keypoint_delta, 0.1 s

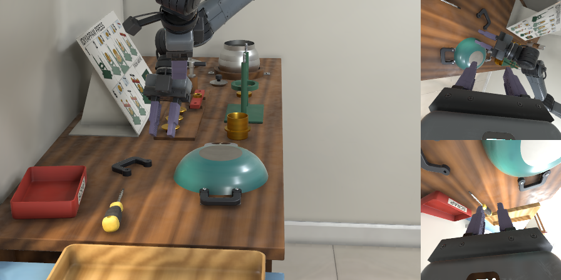R -109 515 1449, -12 84 -53, 97 0 -23, 30. L -65 332 1357, -5 74 67, -5 -67 74, 60. Base. Camera 643, 0 35 94, 100 1 0

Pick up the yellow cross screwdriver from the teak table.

R500500500500500499500500499 L500500500500500499500500499 B551486552
